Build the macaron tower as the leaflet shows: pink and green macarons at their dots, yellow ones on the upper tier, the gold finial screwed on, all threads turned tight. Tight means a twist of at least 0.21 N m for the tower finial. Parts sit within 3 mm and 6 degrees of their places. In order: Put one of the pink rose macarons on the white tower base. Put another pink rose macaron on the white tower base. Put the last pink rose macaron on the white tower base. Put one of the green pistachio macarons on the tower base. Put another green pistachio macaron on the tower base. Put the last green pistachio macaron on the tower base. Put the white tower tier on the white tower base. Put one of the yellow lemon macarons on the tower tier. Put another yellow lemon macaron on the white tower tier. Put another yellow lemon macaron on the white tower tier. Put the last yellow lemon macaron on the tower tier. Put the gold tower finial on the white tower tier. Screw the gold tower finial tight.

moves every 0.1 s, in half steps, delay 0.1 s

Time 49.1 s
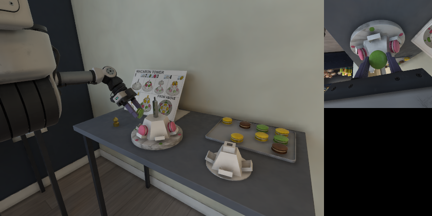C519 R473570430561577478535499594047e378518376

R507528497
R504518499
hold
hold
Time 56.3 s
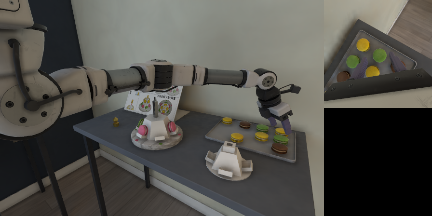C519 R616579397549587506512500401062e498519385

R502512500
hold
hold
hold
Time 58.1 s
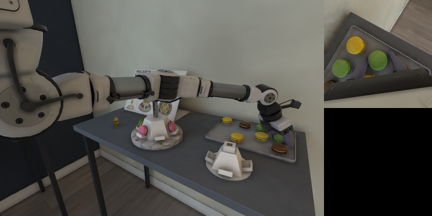C519 R619592397550586506512500401062e502526381

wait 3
R500500500500500500494
hold
hold
R500496500
R500488500
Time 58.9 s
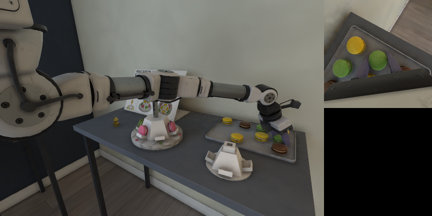C519 R619592397550587506512500401047e502526381

R500476500
R498462500
R489440504502502502500
R478424510506504503500
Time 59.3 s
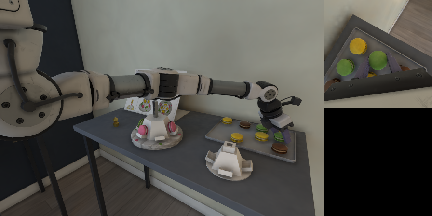C519 R619588397550586506512500401047e501524382

R452422515513512509500
R429434519520518512500
R415452518525524517500
R412470512525526519500
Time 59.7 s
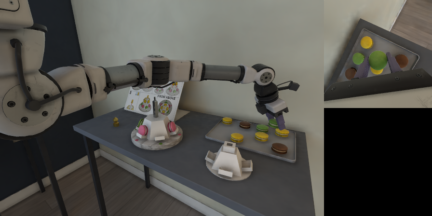C519 R610573400546588510505509401047e493514388

R410482503525526521500
R409488499525526521500
R407490497526526521500
R408494493525526521500
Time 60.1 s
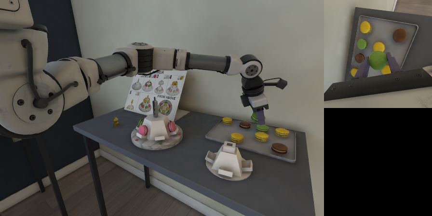C519 R592568401538591519485526405047e481504394

R408496489522526523500
R409496487522526524500
R409496485522526524500
R410496483522526524500
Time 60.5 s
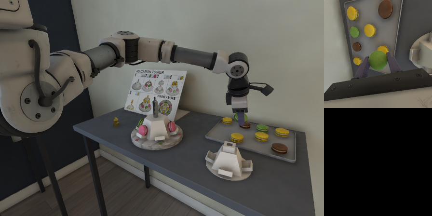C519 R574567399528592528464537415047e470495397

R409498485519526526500e457470502
R409498485519526528500e456492508
R409498485519526528500e455500510
R409498485519524528500e457504510
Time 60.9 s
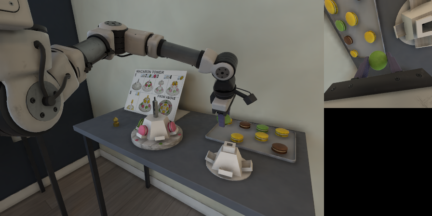C519 R556566396519591537443541429047e461489397

R408496489517524528500e456504508
R408496491517524530500e453510509
R407496495517526530500e455498504
R407498497514524531500e455500504
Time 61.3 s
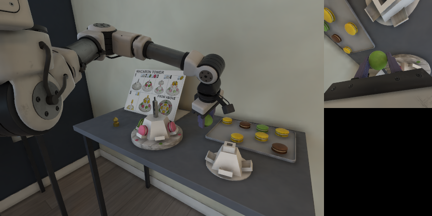C519 R537565393509588546424536446047e451490399

R408496503514524531500e451502503
R409498507514524531500e451494499
R410500515514524531500e451476493
R408502521512522533500e446486494
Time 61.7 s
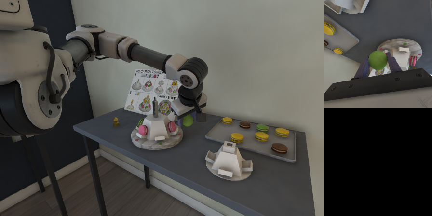C519 R519565393500584554410524464047e441489399

R412504532510520530500e438508496
R418512537509518528500e438508494
R435524541508512522500
R454534538505508515500
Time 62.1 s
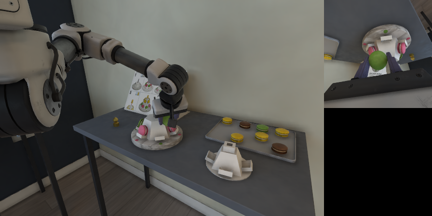C519 R501566399492579561402506479047e429488398

R476540528
R488536518
R499526508
R499516504
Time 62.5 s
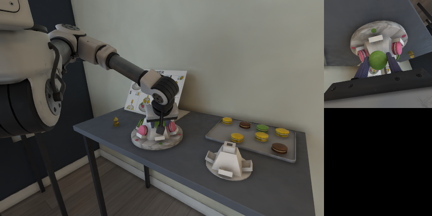C519 R495573405489577563402500482047e426490398

hold
hold
R500500500
hold
hold
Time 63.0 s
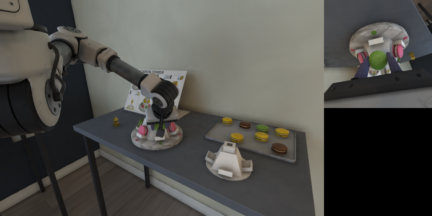C519 R495575405489577563402500482047e426491398

R498504502
R497510506
R494518509
R494522509
R495526503
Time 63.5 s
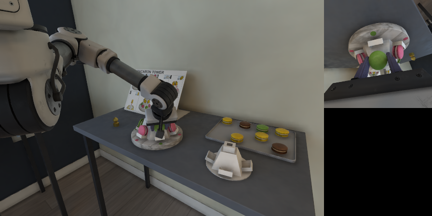C519 R494577406489577563402500482047e426492398

R498524498
R501520494
R501516494
R501510496
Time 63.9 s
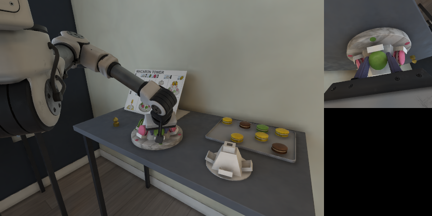C519 R494582406489577563402500482047e426495399

R500508498
R500504498
hold
hold
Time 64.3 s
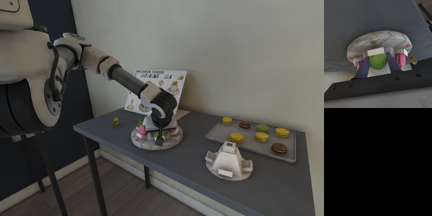C519 R494583406489577563402500482047e427496400

R500502498498500500515
hold
hold
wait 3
R500498498
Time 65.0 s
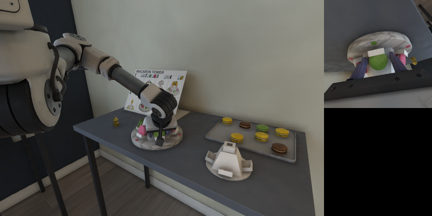C519 R494583405489577563402500482062e427496400

R501494496
R502486488
R504474480
R511460465500500498500
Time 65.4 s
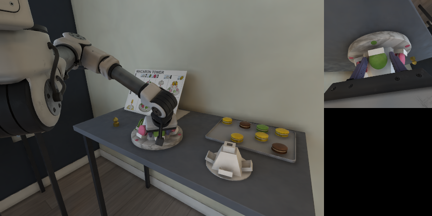C519 R494582404489577563402500482062e427495400

R521446451499498496500
R544446449496494489500
R569458458494488478500e537512509
R586478474491482470500
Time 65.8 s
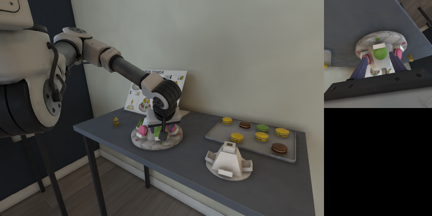C519 R498573396491578562402504481062e431491399

R587492490488480467500
R585500504486478465500
R583504512486478465500
R583508516486478467500
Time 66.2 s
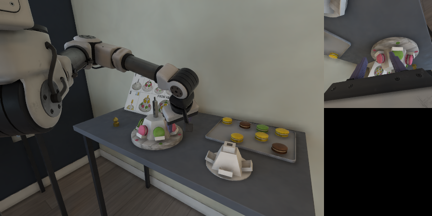C519 R515570393500583555408522467062e438498402

R582508518486480467500
R579508521486478467500
R579508523484478466500
R579508525482478468500
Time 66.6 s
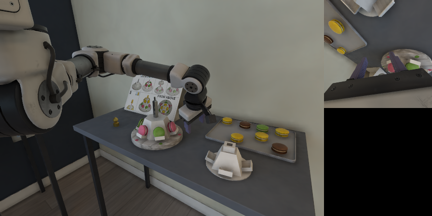C519 R532571397512587548422538450062e443506403

R579508525481478470500
R578506527481478470500
R576506527481478470500
R576506529481478470500
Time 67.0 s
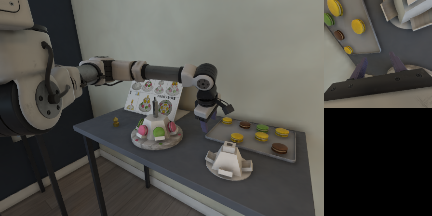C519 R548572402523589539440545433062e447515403

R578504529479478472500e529548495
R578504527477478473500
R578504527477478473500
R576502527477476473500
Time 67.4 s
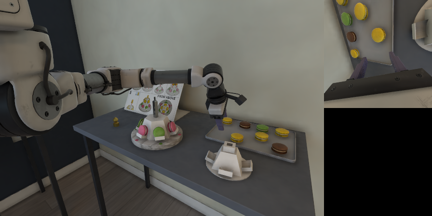C519 R563573408535589530461543419062e454524403

R576502527477476473500
R579502525474478475500
R579502525474478475500
R579502523474478477500
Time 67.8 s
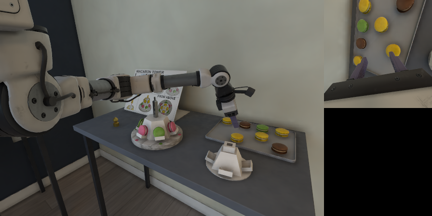C519 R579574414546586522482533407062e462531401

R579502523474478477500
R581504522472480476500
R581504522472480478500
R580508519475484481500
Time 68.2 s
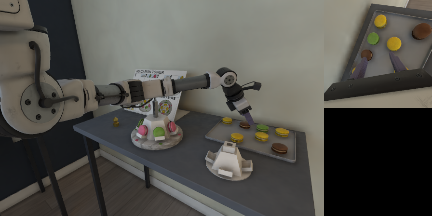C519 R595574419557581513501515401062e473535396

R576514517482488486500
R561522512489492492500
R541528508
R524526504
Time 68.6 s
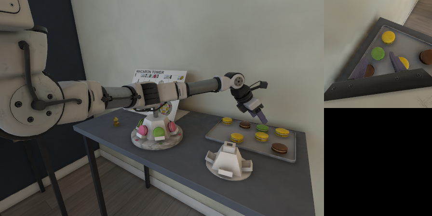C519 R609577422563577507511500401062e487537390

R512520502
R504510501
hold
R500500500
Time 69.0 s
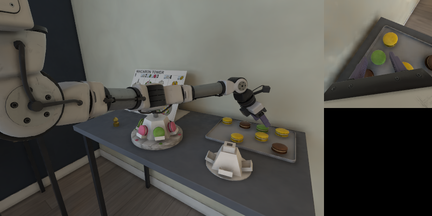C519 R612582423564577507511500401062e491538387

hold
hold
R504506503
R506516503
R509526504
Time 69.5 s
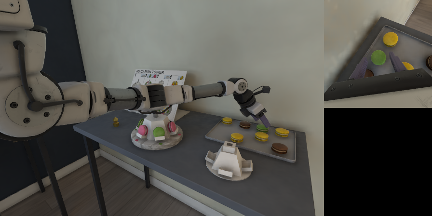C519 R613582423564577508511500401062e491538387

R509532504
R509530504
R506526501
R504518501
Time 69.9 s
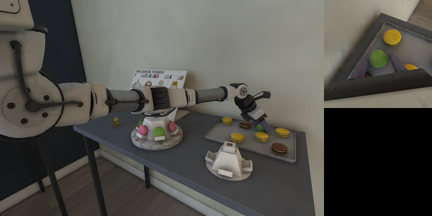C519 R615588424564577507511500401062e494539384

R502512498
hold
hold
R500500502500500500482
hold
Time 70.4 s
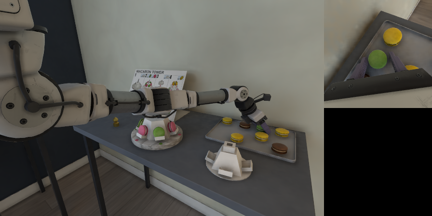C519 R615590424564577508511500401062e495540383

hold
hold
hold
R500500500500500500493
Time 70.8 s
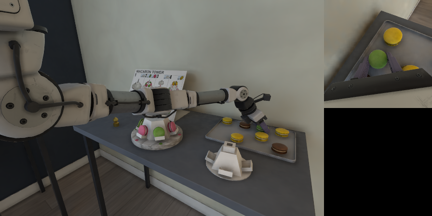C519 R615590424564577507511500401048e495540383

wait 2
R500496500
R500488500
R500474500
R496460499500500500505
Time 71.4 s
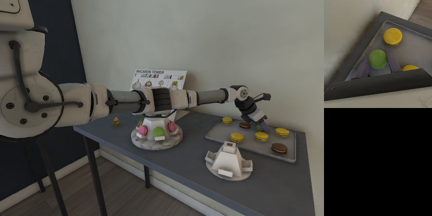C519 R615589424564577507511500401047e495540383

R483442493498500502500
R465428489495498505500
R438426484489494516500
R414438482483490525500
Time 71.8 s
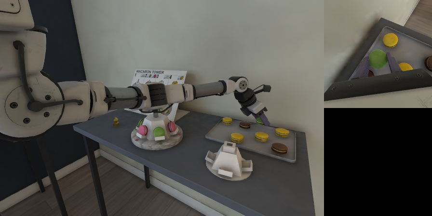C519 R612579423563578507512499401047e490536388

R397454487478488532500
R389466493477486534500
R388476501477486536500
R386484509479486537500e462482517
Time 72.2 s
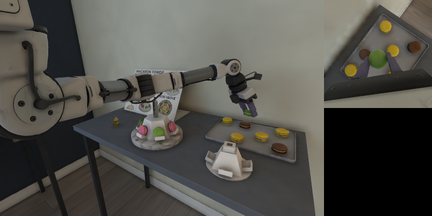C519 R593569420547589500520490403047e480529395

R384492519479486537500
R385494525481486537500
R386496531483484537500
R388498534485484538500
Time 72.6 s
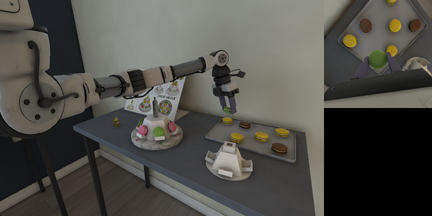C519 R570566423525597491533483407047e473526398

R387500538485484538500
R389498540484486540500
R387498540486486540500e487456506
R387498538489486539500
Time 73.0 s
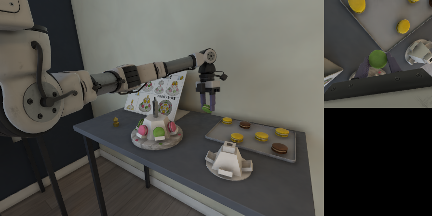C519 R548566430501598482546483413047e468522400

R385496535491484539500e479438502
R387496527491484539500e485438501
R390494522493486537500e484440501
R398502511494488531500e477452502
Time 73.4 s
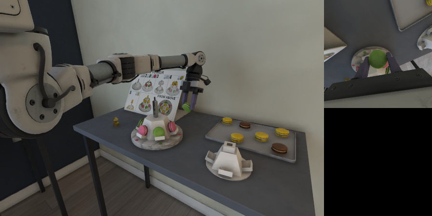C519 R526566436477594474558491419047e465510401

R414516502496492524500e475460501
R434528496497494516500e475470501
R459536490498498510500e481492503
R480536490e487506504
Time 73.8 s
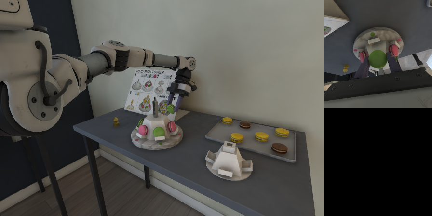C519 R508569436463587468564499423047e459502401

R493528495e491512502
R496518497e496504501
hold
hold
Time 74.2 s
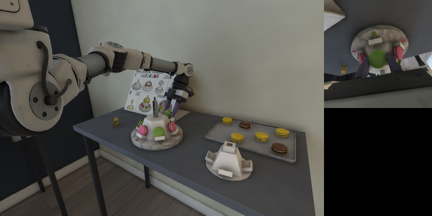C519 R505575435461587468564500423047e457504402

hold
hold
R498504500
R496508497
R495518495498500500500
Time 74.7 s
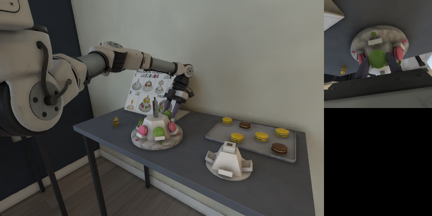C519 R505575435462587468564500423047e457503401

R497524495
R500526498
R504522503
R506518503
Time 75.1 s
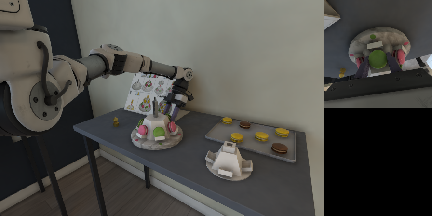C519 R505580434462586467564499423047e457506402

R506516503
R504510503
R502506502
hold
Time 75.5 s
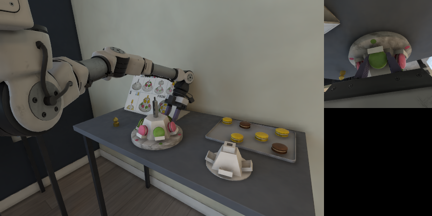C519 R506582435462586467564499423047e459508402

hold
R500502500500500498515
hold
hold
hold
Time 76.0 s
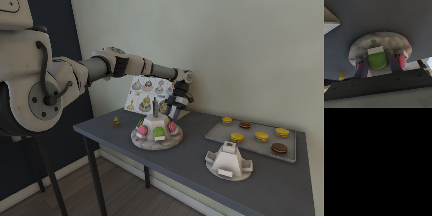C519 R506583435462587467564499423056e458508402

hold
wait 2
R502496502
R505490505
R511478508
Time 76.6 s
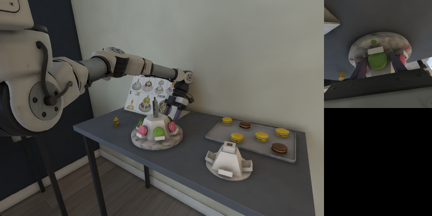C519 R506583435462587467564499423062e458508402

R516464511
R530444514
R543430510504498499500
R558436483514494492500
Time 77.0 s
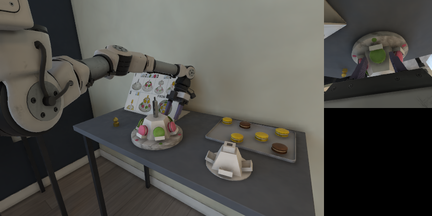C519 R509576437462587467564499423062e462506401

R570450452525492484494
R571470424532490480500
R568484411533488478500
R563496404531486477500
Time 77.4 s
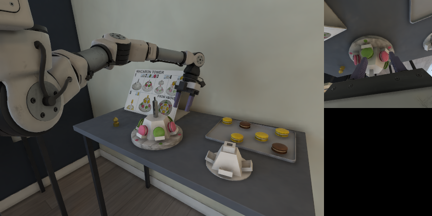C519 R522565430471593479568505427062e461496399

R560498399531486475500e466466496
R556498397531486475500e471488501
R554496396530486473500e482494501
R554494398528486473500e496500501
